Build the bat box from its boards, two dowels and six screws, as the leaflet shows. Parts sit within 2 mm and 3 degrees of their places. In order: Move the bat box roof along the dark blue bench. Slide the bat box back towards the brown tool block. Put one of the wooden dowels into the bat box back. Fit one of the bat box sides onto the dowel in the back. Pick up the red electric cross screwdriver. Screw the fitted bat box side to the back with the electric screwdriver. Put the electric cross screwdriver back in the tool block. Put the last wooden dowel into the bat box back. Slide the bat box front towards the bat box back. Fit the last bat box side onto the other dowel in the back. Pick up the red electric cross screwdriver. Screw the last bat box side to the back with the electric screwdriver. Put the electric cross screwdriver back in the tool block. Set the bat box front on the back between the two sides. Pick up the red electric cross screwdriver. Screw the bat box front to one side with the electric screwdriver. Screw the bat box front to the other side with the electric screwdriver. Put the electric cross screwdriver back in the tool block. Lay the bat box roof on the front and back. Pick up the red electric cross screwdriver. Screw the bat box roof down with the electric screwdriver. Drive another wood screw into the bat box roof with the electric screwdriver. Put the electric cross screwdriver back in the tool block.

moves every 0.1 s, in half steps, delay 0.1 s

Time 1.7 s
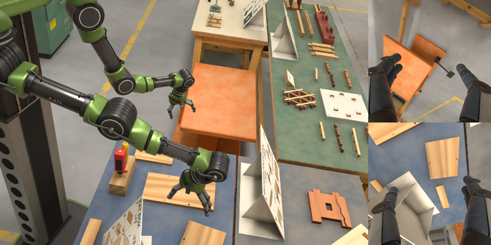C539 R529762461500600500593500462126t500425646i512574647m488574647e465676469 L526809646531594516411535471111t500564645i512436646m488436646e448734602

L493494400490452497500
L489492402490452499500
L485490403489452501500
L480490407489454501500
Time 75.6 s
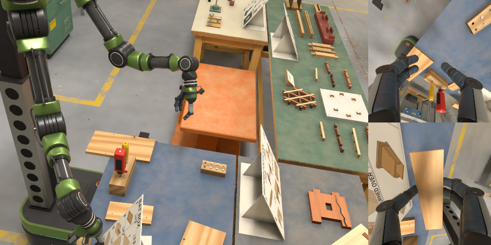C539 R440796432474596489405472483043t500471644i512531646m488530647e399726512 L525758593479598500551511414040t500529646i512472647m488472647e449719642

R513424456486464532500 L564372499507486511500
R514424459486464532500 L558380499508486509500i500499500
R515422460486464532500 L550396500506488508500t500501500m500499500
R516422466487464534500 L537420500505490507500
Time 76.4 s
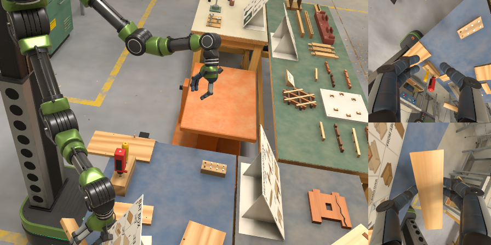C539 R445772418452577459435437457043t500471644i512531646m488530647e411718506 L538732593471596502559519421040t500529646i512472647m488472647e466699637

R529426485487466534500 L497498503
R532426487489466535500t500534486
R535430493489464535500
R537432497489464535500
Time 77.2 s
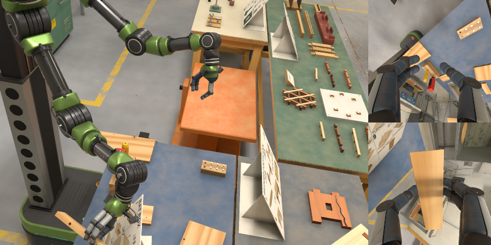C539 R457750415449550430484415450043t500470644i512531646m488530647e423713508 L538732593471596502559519421040t500529646i512472647m488472647e466699637

R550448519493466536500
R552454523493464536500
R553456527495464537500
R557462532496464536500
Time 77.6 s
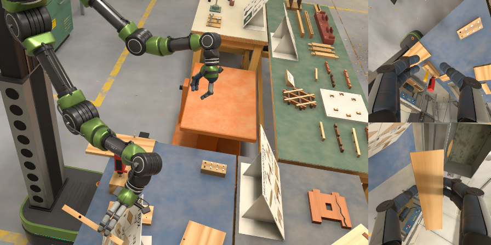C539 R466742418455538419511413453043t500470644i512531646m488530647e427712512 L538732593471596502559519421040t500529646i512472647m488472647e466699637

R558466536496466536500
R559472539496466536500
R559476542497466537500
R559480545497466537500
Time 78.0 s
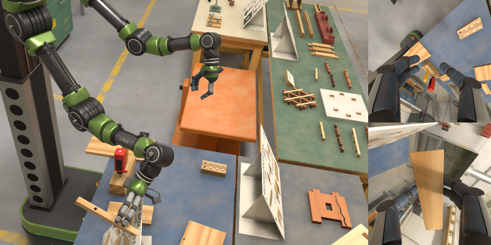C539 R476737423465528410537417459043t500470644i512531646m488530647e431712517 L538732593471596502559519421040t500529646i512472647m488472647e466699637

R559482548497466537500
R559486550497466537500
R558490555497466537500
R560494559499466538500
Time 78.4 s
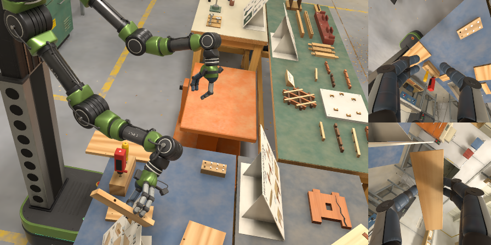C539 R486735431478521405561427470043t500470644i512531646m488530647e434713523 L538732593471596502559519421040t500529646i512472647m488472647e466699637

R559498560499466538500
R558500562499466538500
R556504563499466538500
R555508568499468538500
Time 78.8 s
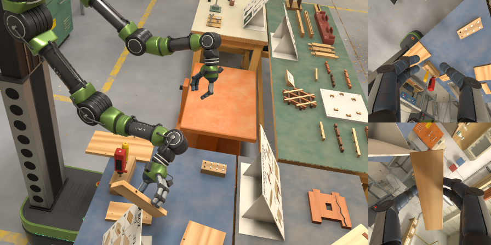C539 R496736440493517402580442484043t500470644i512531646m488530647e435714529 L538732593471596502559519421040t500529646i512472647m488472647e466699637

R551510567497470537500
R537506549498478527500
hold
R505498512
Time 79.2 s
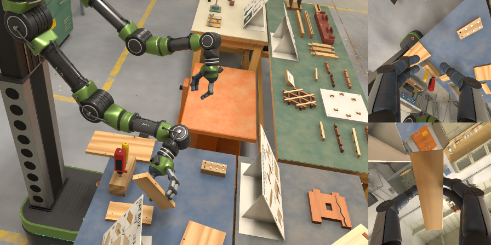C539 R504737449504516401590456496043t500471644i512531646m488530647e436716534 L538732593471596502559519421040t500529646i512472647m488472647e466699637

hold
hold
hold
hold
hold
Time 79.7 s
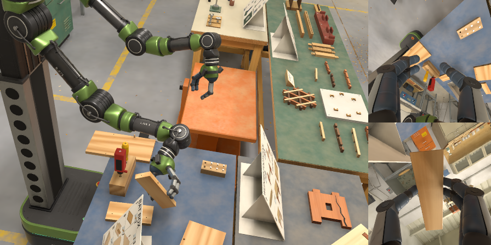C539 R504737449504516401590456496043t500471644i512531646m488530647e436716534 L538732593471596502559519421040t500529646i512472647m488472647e466699637

R496494505 L496498505
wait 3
Rt500533487i500469489m500469488
hold
hold
R513504524500490513500
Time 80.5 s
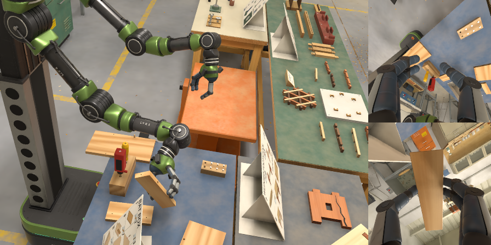C539 R504737449504516401590456496043t500470645i512530646m488530647e436716534 L538732593471596502559519421040t500529646i512472647m488472647e466699637

R528510547499480526500
R541516569499472536500
R545516577499468538500 L499498504
R545518580498468540500
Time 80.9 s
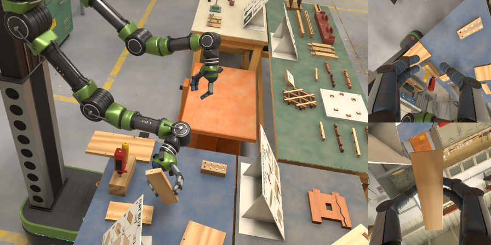C539 R510739458514517402595471508043t500470645i512530646m488530647e436717539 L538732593471596502559519421040t500529646i512472647m488472647e466699637

R542520580498470540500
R538524582495470540500
R537524584495470540500
R534524584495470540500
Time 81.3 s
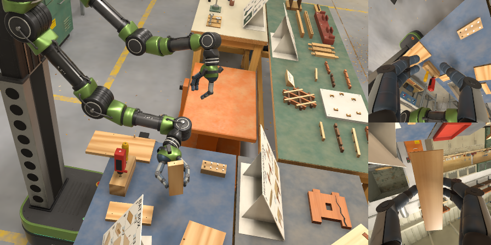C539 R517744471526520406597494525043t500470645i512530646m488530647e435720545 L538732593471596502559519421040t500529646i512472647m488472647e466699637

R531524584493470542500
R527526586493470542500
R524526589492472540500
R522524589492472540500
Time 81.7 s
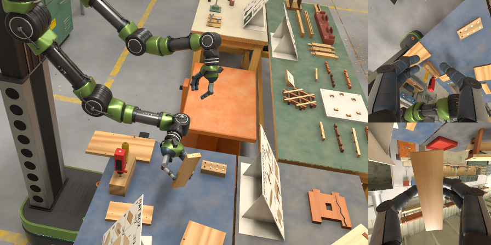C539 R522748484536524410590517541043t500470645i512530646m488530647e433722551 L538732593471596502559519421040t500529646i512472647m488472647e466699637

R520526588491472542500
R517526588489472541500
R516524590488474542500
R512524591486474541500
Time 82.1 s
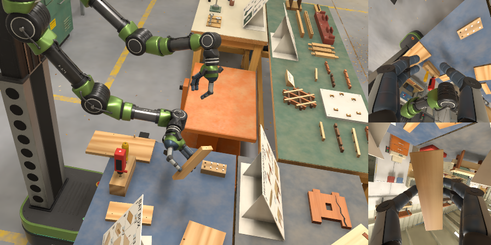C539 R526753499543528415576539552043t500470645i512530646m488530647e430724556 L538732593471596502559519421040t500529646i512472647m488472647e466699637

R509522591486474541500
R505520590485474540500
R505518590482474540500
R502516591481476541500
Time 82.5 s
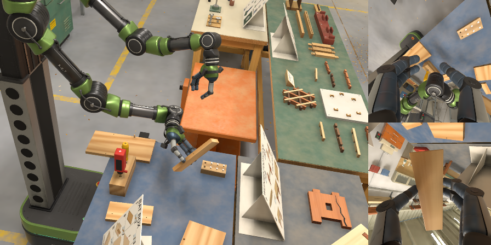C539 R527756513548532419557559557043t500470645i512530646m488530647e427726561 L538732593471596502559519421040t500529646i512472647m488472647e466699637

R499514591479476540500
R496510591478478539500
R493508591476478537500
R492504593475478536500
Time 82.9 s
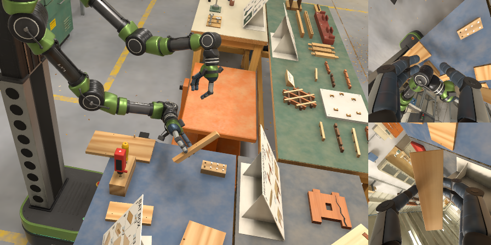C539 R527759528551533421534577554043t500470645i512530646m488530647e423727566 L538732593471596502559519421040t500529646i512472647m488472647e466699637

R491502594475478536500
R488496595472478536500
R485492595470480535500
R484486596467480532500
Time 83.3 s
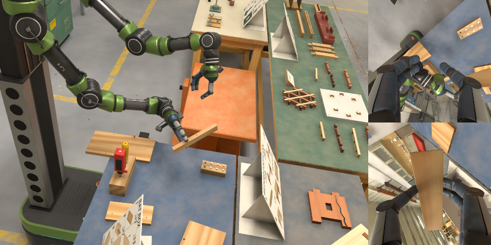C539 R526759543554532422511589544043t500470645i512530646m488530647e419729570 L538732593471596502559519421040t500529646i512472647m488472647e466699637

R481480599464482530500
R478474600463482529500
R476466603461484527500
R472456604459484523500
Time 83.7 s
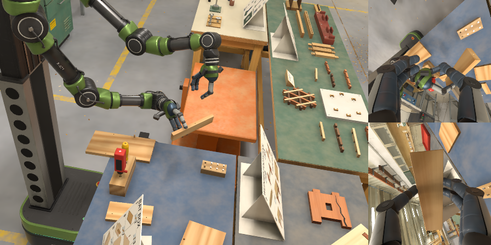C539 R523755560557525422492596525043t500470645i512530646m488530647e415730574 L538732593471596502559519421040t500529646i512472647m488472647e466699637

R469446608458486522500
R467444601460488516500
R468444591463490513500
R476454569471494507500
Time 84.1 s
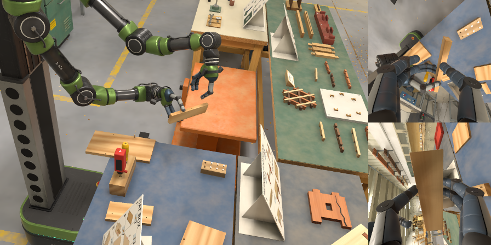C539 R518747576560514421480598502043t500470645i512530646m488530647e410732577 L538732593471596502559519421040t500529646i512472647m488472647e466699637

R481466547480496504500
R489480525489498501500
hold
hold
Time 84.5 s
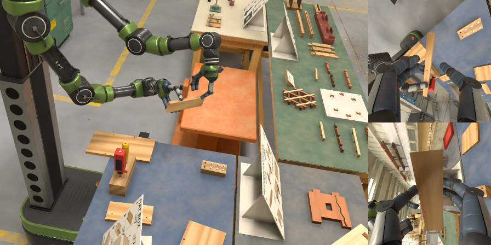C539 R516742582561508421478597493043t500470645i512530646m488530647e409732578 L538732593471596502559519421040t500529646i512472647m488472647e466699637

R497498500500500500500
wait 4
R497498497
R498500496 L495498496
hold
hold
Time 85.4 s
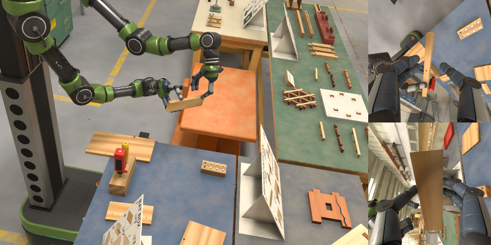C539 R516742582561508421478597493043t500470645i512530646m488530647e409732578 L538732593471596502559519421040t500529646i512472647m488472647e466699636

hold
hold
L494506500
L492514501
L485530503498500499500
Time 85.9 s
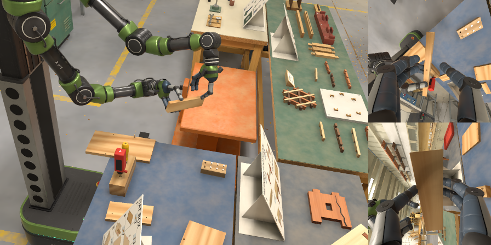C539 R516743582561508421478597493043t500470645i512530646m488530647e409732578 L538732593471596502559519421040t500529646i512472647m488472647e466700637

L482540503497500497500
L479548503
L479544503497500497500
L483534501
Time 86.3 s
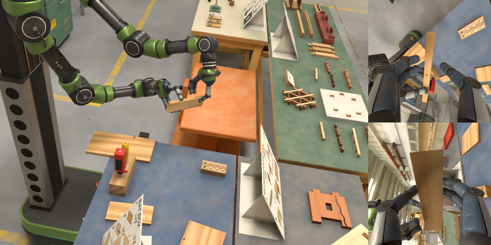C539 R516743582561508421478597493043t500470645i512530646m488530647e409732578 L536739593472596501559518421040t500529646i512472647m488472647e462705638

L489524501
hold
Rt500533488
hold
